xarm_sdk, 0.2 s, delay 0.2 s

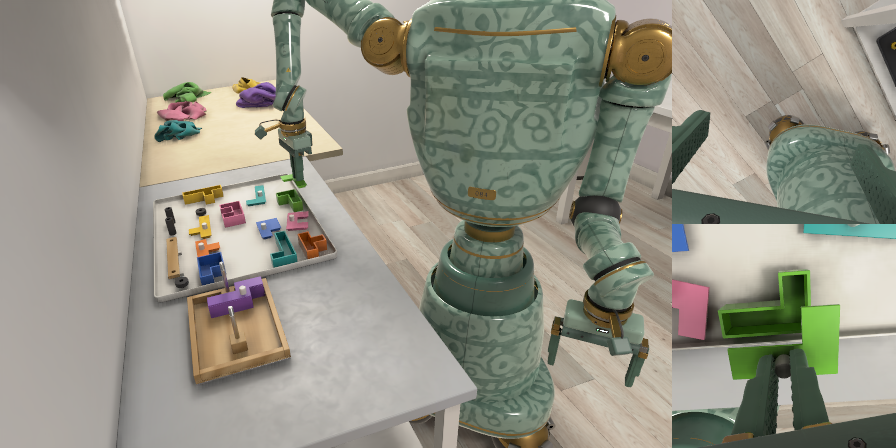R 122 -491 845, 0 -1 -100, -58 -82 1, 11. L 402 256 708, 0 0 -100, 0 -100 0, 110. Base. Camera 1106 171 1373, -75 -42 -51, -45 89 -7
right.set_servo_cartesian([122.4, -490.6, 844.5, 179.4, -0.6, -35.2])
right.set_gripper_position(89)
left.set_servo_cartesian([402.1, 255.7, 708.4, 179.8, 0.1, 0.0])
left.set_gripper_position(850)
base.move(0.0, 0.0, 0.0)

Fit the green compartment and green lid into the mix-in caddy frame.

right.set_servo_cartesian([121.4, -492.6, 843.4, 179.6, -0.6, -35.2])
right.set_gripper_position(3)
left.set_servo_cartesian([401.3, 254.0, 709.6, 180.0, 0.0, 0.0])
base.move(3.2, 8.2, 0.0)
